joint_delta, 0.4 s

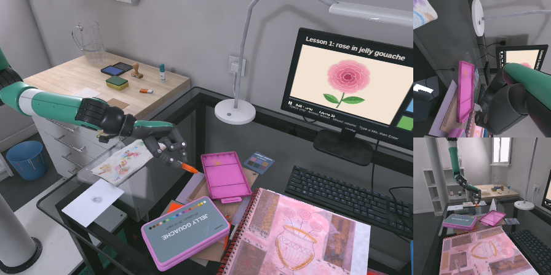R joints 84 -3 100 38 -46 -105, 227 -576 851, -9 -78 -63, 99 -16 5, 0, tips 22 44 153, 24 72 155, 9 55 79. Camera -232 -931 1411, 67 39 -63, 52 -85 2

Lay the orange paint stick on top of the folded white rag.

R512376598578479414501t501510496i502489496m500500500
